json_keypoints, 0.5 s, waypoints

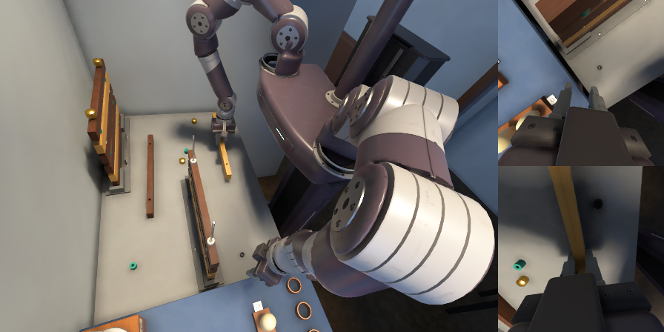R 195 -258 775, 1 0 -100, -100 6 -1, 20. L 246 311 890, 17 -17 -97, -71 -70 0, 35. Base. Camera 433 435 1522, -33 -55 -76, -93 30 19
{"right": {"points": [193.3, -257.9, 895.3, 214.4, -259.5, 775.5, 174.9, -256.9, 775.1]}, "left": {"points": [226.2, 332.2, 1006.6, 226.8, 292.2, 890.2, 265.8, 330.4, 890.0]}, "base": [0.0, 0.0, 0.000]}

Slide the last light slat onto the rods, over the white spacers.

{"right": {"points": [250.6, -155.7, 1038.4, 261.3, -155.5, 918.4, 241.0, -155.2, 918.4]}, "left": {"points": [226.1, 333.1, 1006.3, 226.7, 292.9, 890.0, 265.7, 331.1, 889.8]}}
